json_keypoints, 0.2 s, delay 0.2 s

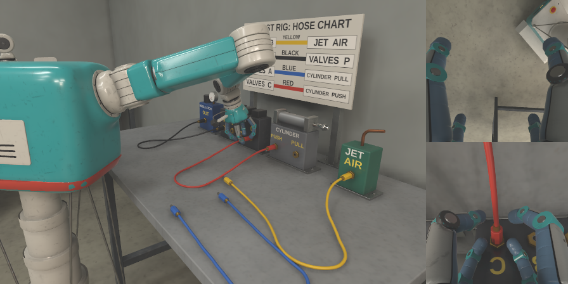R 342 -553 61, 24 -27 -93, 96 -6 26, 40, tips 0 -27 123, 27 0 123, 0 27 123, -27 0 123. L 369 328 171, 0 0 -100, 0 -100 0, 126, tips 0 73 123, 73 0 123, 0 -73 123, -73 0 123. Base. Camera -704 -583 385, 94 13 -31, 13 -99 -1
{"right": {"points": [313.8, -520.5, 172.9, 313.2, -550.7, 52.9, 371.4, -554.6, 68.8], "thumb": [0.0, -26.8, 123.1], "index": [26.9, 0.0, 122.9], "middle": [0.0, 27.0, 123.0], "ring": [-26.8, 0.0, 123.3]}, "left": {"points": [369.2, 327.4, 290.5, 369.4, 254.8, 170.2, 369.0, 400.9, 170.8], "thumb": [0.0, 72.7, 123.1], "index": [72.8, 0.0, 123.1], "middle": [0.0, -72.8, 123.1], "ring": [-72.8, 0.0, 123.1]}, "base": [0.0, 0.0, 0.000]}

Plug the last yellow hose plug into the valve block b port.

{"right": {"points": [302.0, -481.3, 226.2, 301.6, -511.5, 106.2, 359.6, -515.4, 122.2], "thumb": [0.0, -26.6, 123.1], "index": [27.4, 0.0, 123.0], "middle": [0.0, 27.3, 123.1], "ring": [-26.4, 0.0, 123.1]}, "left": {"points": [368.8, 327.6, 290.7, 369.0, 255.0, 170.4, 368.6, 401.1, 171.0]}, "base": [0.2, 0.0, 0.000]}
